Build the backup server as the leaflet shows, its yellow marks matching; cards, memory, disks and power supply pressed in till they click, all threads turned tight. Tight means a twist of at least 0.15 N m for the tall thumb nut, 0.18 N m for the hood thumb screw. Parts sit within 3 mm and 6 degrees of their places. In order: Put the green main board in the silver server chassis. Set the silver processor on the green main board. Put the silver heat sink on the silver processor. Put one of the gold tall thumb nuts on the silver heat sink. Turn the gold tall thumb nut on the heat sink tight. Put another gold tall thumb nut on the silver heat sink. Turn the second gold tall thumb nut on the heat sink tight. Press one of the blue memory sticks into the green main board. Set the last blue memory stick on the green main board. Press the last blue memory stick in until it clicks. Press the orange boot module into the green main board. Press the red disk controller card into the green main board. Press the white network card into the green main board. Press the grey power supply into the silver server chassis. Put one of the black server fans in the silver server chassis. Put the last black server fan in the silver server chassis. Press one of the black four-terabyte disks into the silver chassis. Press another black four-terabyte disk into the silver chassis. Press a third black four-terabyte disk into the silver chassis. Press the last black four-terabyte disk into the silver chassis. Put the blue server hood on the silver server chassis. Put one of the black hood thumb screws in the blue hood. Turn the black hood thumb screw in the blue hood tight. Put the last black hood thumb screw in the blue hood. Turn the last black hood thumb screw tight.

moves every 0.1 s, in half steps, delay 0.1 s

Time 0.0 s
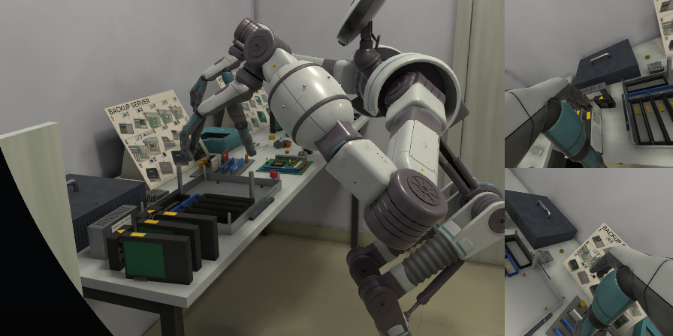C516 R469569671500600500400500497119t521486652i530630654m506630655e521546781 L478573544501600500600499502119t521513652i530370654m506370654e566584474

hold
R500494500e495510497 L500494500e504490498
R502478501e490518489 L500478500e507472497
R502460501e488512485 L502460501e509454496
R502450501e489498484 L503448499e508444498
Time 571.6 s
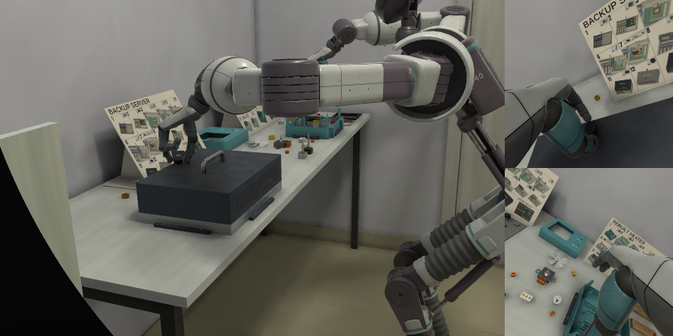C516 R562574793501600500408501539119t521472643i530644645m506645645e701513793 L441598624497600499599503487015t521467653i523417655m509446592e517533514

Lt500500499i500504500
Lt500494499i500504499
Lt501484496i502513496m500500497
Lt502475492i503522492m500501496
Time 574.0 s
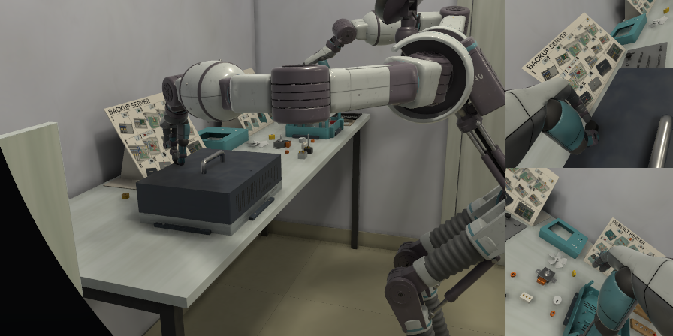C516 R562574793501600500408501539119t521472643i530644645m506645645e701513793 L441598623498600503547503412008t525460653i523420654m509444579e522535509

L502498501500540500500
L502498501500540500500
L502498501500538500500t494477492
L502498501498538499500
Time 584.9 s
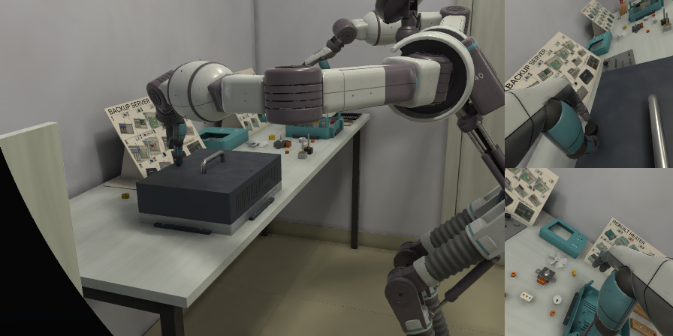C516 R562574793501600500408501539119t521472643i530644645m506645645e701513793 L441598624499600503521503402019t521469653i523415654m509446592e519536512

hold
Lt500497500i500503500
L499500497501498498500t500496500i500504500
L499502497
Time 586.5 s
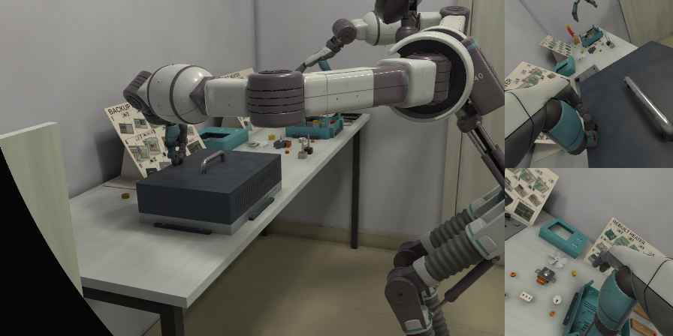C516 R562574793501600500408501539119t521472643i530644645m506645645e701513793 L440598624501600504470504405007t523460652i523419654m509446589e511539523

Lm500500496
L500500500498502499500m500500496
L500500500498512499500m500500496e492492514
L502500501500526500500
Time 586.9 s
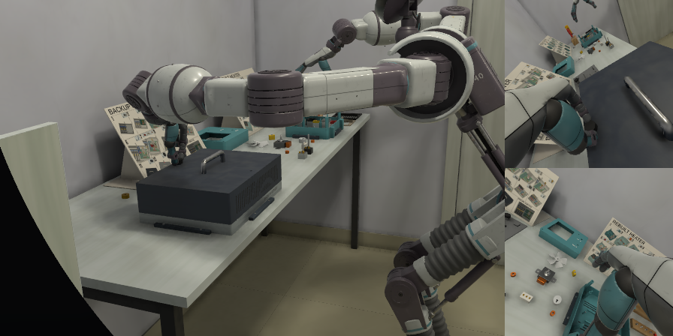C516 R562574793501600500408501539119t521472643i530644645m506645645e701513793 L440598624502600503469504405007t523460652i523419654m509446584e510540523

L502500501500534500500t500479493m500500496
L503500499500538500500
L503500499500538500500
L500500500498538499500t497478493m500498498e476500542
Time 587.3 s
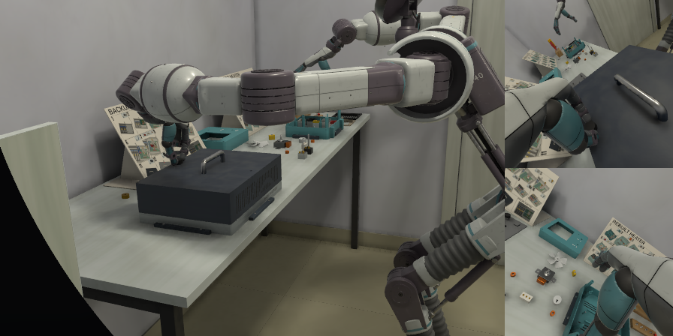C516 R562574793501600500408501539119t521472643i530644645m506645645e701513793 L440598624502600504448504415007t525459652i523419654m509446580e507539529

L500500500498538499500
L502500501498536499500
L499500502500526500500
Lt495480492
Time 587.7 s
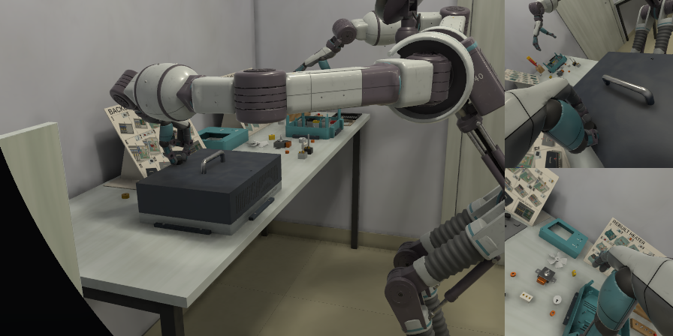C516 R562574793501600500408501539119t521472643i530644645m506645645e701513793 L441598623503600503428505430007t526459653i523419654m509444578e503540537

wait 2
Lt496488496i502514496
Lt499498500i500502500
Lt500500501i500499500
L500502500499498502500t499500500
L500502500499486502500t499500500i500499500e506490487
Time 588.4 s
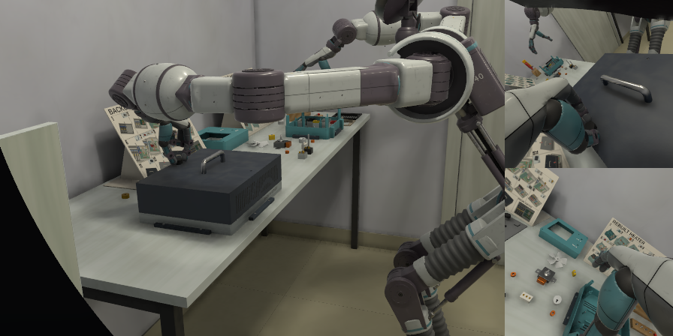C516 R562574793501600500408501539119t521472643i530644645m506645645e701513793 L441598624503600503426505432009t528460653i523418654m509444578e502540538

L500500500500472500500t499501499i500499500
L500500500500464500500t499502500i499497500
L501502498500464500500t499502499
L501500498500464500500i500499500
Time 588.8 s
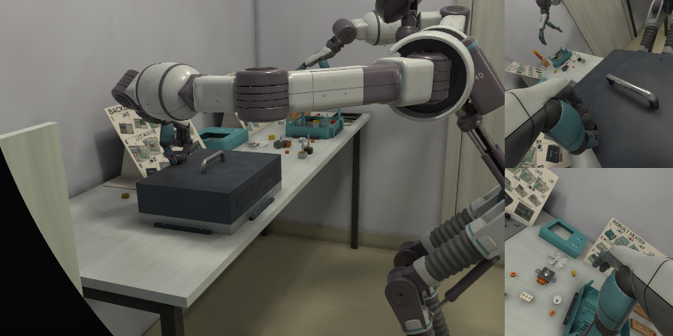C516 R562574793501600499408501539119t521472643i530644645m506645645e701513793 L441598624502600502439503421012t527462653i523416654m509444578e504539534

L500498500503464499500t499502500m500501502
L500498500503464499500t497505501m500501507
L501500498502464501500t496505501i500501500e522490464
L501500498502464501500m500500507
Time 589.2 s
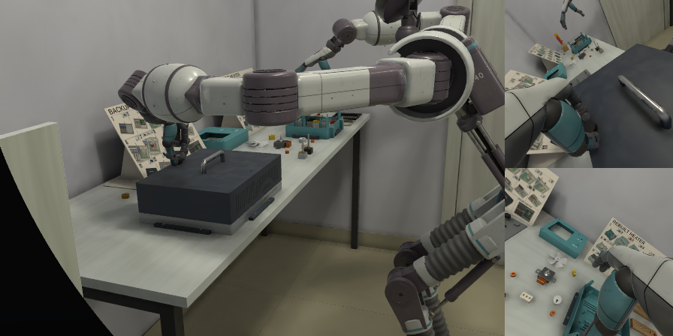C516 R562574793501600499408501539119t521472643i530644645m506645645e701513793 L441598624502600503461504408015t525465653i523415654m509445581e508540527

L501498498502464501500t498502500m500501507
L501500498502464501500
L500500500502464501500t499501500m500501504
L500500500502464501500m500500503
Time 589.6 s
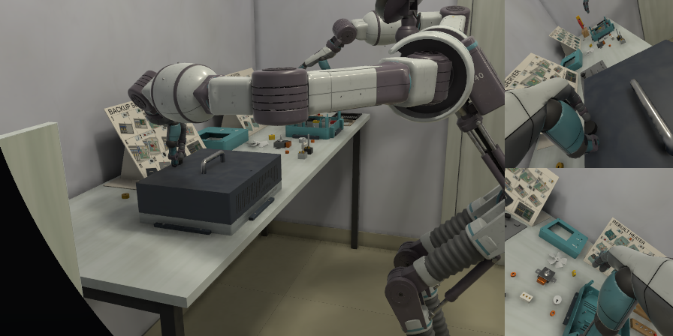C516 R562574793501600499408501539119t521472643i530644645m506645645e701513793 L441598624501600503486503401018t522469653i523415654m509446590e513538520

L501500498500464500500i500499500
L501500498499464502500e519486477
L500500500501466503500
L502498501502480501500
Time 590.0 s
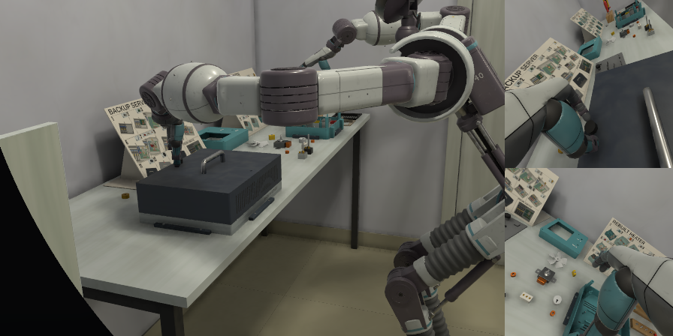C516 R562574793501600500408501539119t521472643i530644645m506645645e701513793 L441598623500600503513503401018t522469653i523414654m509446593e517537514

hold
hold
hold
hold
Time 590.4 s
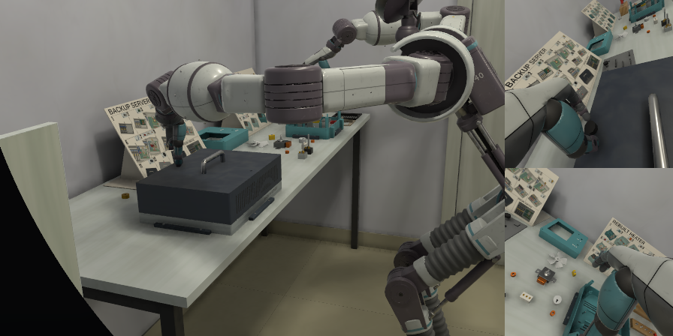C516 R562574793501600500408501539119t521472643i530644645m506645645e701513793 L441598624500600503521503402019t522469653i523414654m509446593e519536512

L500500500499498502500t500498500
L500498500t500495500i500503500
hold
L501500498500502500500t500496500i500504500
